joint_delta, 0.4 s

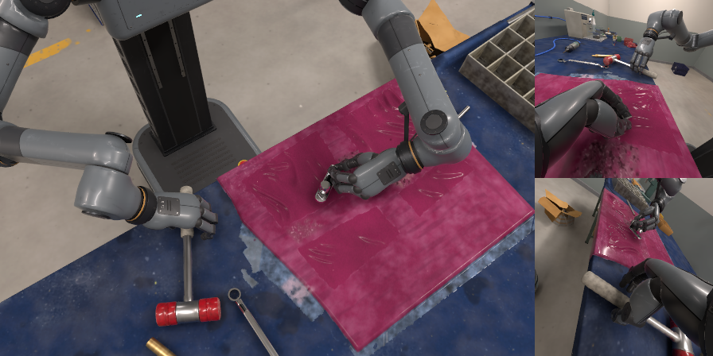R joints 17 58 -18 121 78 -71 -23, 511 -200 16, 1 -1 -100, 45 90 0, 45, tips 17 16 123, 26 77 125, 6 78 124, -15 78 121. L joints 65 37 -52 51 126 -91 -33, 585 110 34, -66 -25 -71, -34 94 -1, 0, tips 17 -38 123, 24 -52 123, 6 -51 123, -14 -42 56. Torso joints 631. Camera 873 -242 862, -38 24 -89, 54 84 0

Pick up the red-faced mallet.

R499498496496497503497494t500504500i500496500m500496500r500496500 L497504497513496509503500t505465481i499515493m500517490r500499500
